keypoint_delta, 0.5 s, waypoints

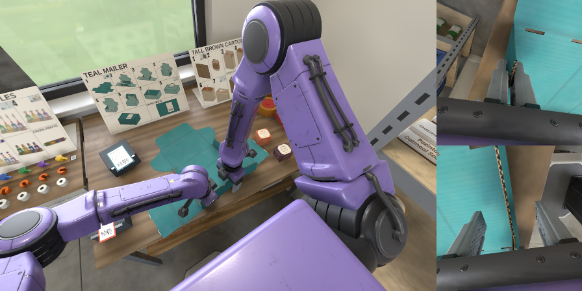R 39 676 312, -4 100 -4, 65 0 -76, 71. L -31 685 253, 18 97 15, -66 0 75, 11. Base. Head -32 54. Camera 743, 0 81 58, 100 0 0

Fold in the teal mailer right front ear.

R580458509492499523519500487 L500503500507500493493500509
